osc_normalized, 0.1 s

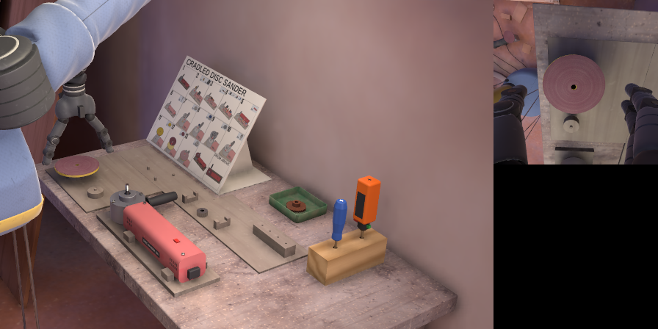R 546 305 82, 0 0 -100, 98 -17 0, 152, tips 0 -92 177, 15 90 178, -15 91 178. Base. Camera -508 -1361 1026, 65 62 -45, 71 -71 5

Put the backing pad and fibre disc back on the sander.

[-0.007, 0.001, -0.038, 0.000, 0.000, 0.000, -1.00, 0.000, 0.022, 0.000, 0.000, -0.021, 0.000, 0.000, -0.018, 0.000, 0.000, 0.000, 0.000]
